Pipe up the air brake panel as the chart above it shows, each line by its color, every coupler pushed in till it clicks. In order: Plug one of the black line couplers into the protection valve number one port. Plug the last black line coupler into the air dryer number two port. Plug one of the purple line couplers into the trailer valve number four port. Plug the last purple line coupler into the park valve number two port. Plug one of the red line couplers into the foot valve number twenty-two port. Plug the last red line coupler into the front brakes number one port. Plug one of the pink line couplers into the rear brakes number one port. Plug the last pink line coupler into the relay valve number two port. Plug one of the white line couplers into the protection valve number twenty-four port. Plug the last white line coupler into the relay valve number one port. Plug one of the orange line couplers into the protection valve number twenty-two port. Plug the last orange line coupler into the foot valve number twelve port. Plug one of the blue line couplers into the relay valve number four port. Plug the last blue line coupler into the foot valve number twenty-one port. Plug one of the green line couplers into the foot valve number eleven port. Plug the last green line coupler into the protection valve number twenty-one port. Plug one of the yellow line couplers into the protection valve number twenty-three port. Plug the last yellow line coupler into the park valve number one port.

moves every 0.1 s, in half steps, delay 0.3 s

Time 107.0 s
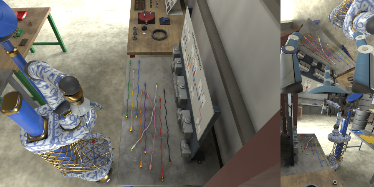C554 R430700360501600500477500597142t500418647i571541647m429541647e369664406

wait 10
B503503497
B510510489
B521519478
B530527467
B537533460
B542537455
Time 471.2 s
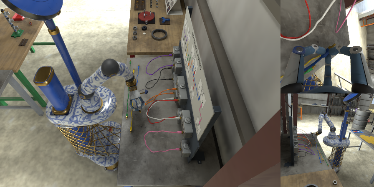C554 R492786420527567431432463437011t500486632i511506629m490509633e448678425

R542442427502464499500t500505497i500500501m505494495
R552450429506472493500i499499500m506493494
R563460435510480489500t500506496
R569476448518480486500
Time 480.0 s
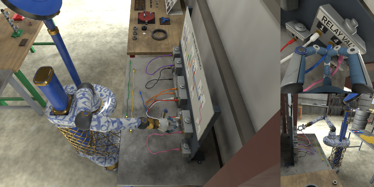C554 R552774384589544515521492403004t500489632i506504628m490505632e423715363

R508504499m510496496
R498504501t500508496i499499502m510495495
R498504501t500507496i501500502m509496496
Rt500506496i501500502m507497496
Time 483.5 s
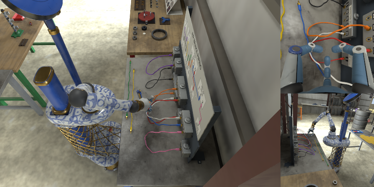C554 R507783436537573557592478468028t500478633i519511633m481511633e423687383

R466540587482454499500
R473546588482452499500
R483552586481452497500
R489556585481454497500
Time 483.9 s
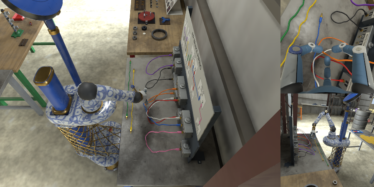C554 R497791457514583555597477509028t500478633i519511633m481511633e436685393

R494558586482454495500
R496558576484458494500
R499556562487466495500
R499550542492478497500
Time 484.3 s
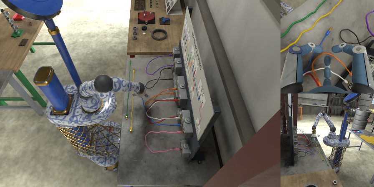C554 R495802473499588547589479541028t500478633i519511633m481511633e455689408

R498542520495490498500
R499526507
R499510503499500498500
R500502500
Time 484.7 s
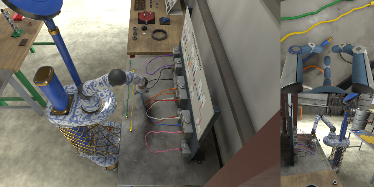C554 R494814485492592539577481561028t500478633i519511633m481511633e467696419

hold
hold
R497512503500494500500
R495526509500488500500
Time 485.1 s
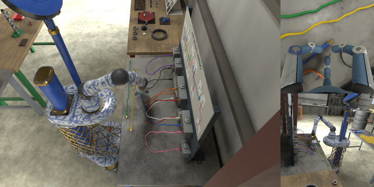C554 R494817485493592538576481562028t500478633i519511633m481511633e467696420

R495536513500486500500
R495538513500488500500
R496532511500492500500
R497522508t500503500i497499500m503498500
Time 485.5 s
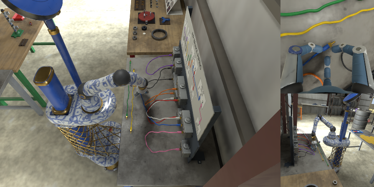C554 R493821487490592537572481567028t500478633i519511633m481511633e471700422

R497514503t500505500i496498501m505497500
R498516501i497499502
R499516498t500504500m504497500
R499518498t500503500
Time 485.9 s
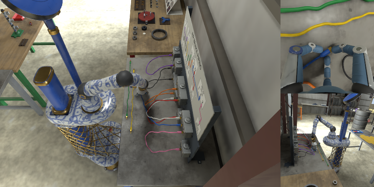C554 R493825489489592538569480569023t500481633i518510630m484510633e474704423

Rt500498500i498499503m500499500
Rt500499500i501500502m501498499
Rt500502498i497498500m505496496
Rt500506498i493496499m508494495
R499512498t500506498i492495499m509494495
